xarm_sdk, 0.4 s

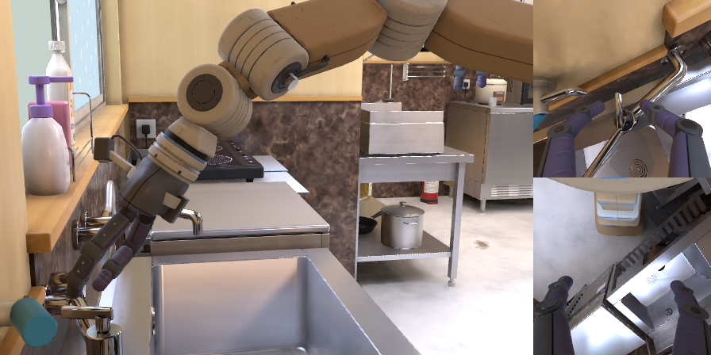R 282 37 1208, 0 0 -100, 0 100 0, 126, tips 0 -74 146, 0 74 147. L 459 767 1011, 38 45 -81, 43 -86 -27, 46, tips 0 32 146, 0 -31 147. Camera -36 1153 1250, 56 -81 -20, -82 -57 1
right.set_servo_cartesian([282.2, 36.8, 1208.0, -179.9, -0.1, -179.9])
right.set_gripper_position(850)
right.move_thumb(0.0, -74.4, 146.1)
right.move_index(0.0, 73.6, 146.7)
left.set_servo_cartesian([459.1, 767.3, 1011.4, -161.5, -31.2, 17.0])
left.set_gripper_position(308)
left.move_thumb(0.0, 31.6, 146.2)
left.move_index(0.0, -30.8, 146.8)

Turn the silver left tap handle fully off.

right.set_servo_cartesian([282.1, 36.5, 1208.0, -179.9, 0.0, -179.9])
left.set_servo_cartesian([467.7, 778.1, 982.3, -161.4, -31.5, 16.9])
left.set_gripper_position(243)
left.move_thumb(0.0, 29.1, 146.2)
left.move_index(0.0, -28.2, 146.4)
